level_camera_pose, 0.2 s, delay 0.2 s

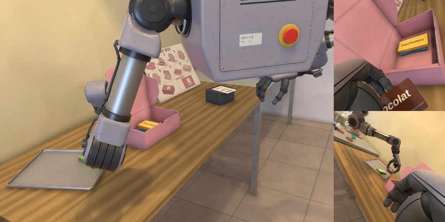R 355 405 1073, -34 94 -1, -94 -34 -4, 34, tips 15 22 125, 23 71 126, 5 71 125, -13 72 122, -33 72 109. L -238 498 1072, 0 100 0, 0 0 -100, 45, tips 15 -15 124, 23 -76 125, 5 -76 125, -12 -42 56, -28 -39 51. Base. Camera 1387, -2 37 93, 100 6 0
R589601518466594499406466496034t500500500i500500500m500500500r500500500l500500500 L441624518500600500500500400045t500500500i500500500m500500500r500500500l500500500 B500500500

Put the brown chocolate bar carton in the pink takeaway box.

R589601518466594499406466496035t500499500l500501501 L450624534500600499470499405031t500488499i499506499m500507498l500500501
